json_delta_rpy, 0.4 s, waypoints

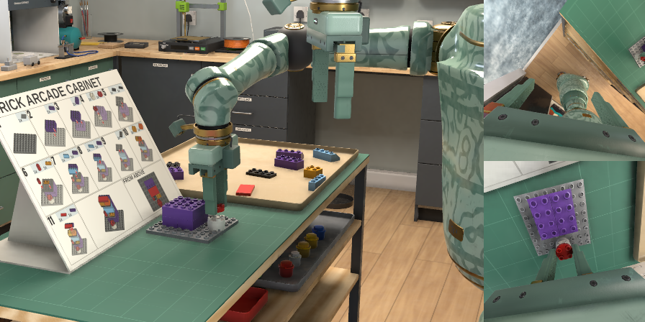R 559 -135 54, -5 -7 -100, -54 -84 8, 31. L 446 217 306, 0 0 -100, 0 -100 0, 110. Base. Camera 725 1259 499, -15 -96 -25, -99 15 1

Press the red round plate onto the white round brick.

{"right": {"position": {"x": -0.7, "y": 0.3, "z": -11.7}, "rotation": {"roll": 0.0, "pitch": -0.1, "yaw": 0.0}, "grip": 0.00}, "left": {"position": {"x": -0.1, "y": 0.0, "z": 0.1}}, "base": {"forward": 0.2, "left": 0.2, "turn_left": 0.0}}
